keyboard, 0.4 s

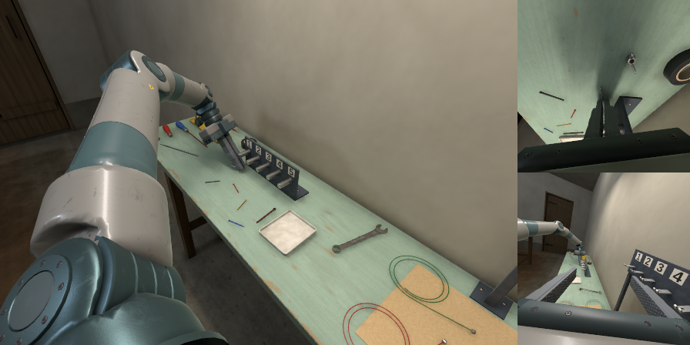R 408 197 93, -34 11 93, 93 -12 35, 128. L -64 520 751, 49 82 -30, 53 0 85, 4. Camera 537, 0 59 81, 100 0 0

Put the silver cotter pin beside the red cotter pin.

R> a1 s1 L> a28 r12 s40 e7 j1 x4
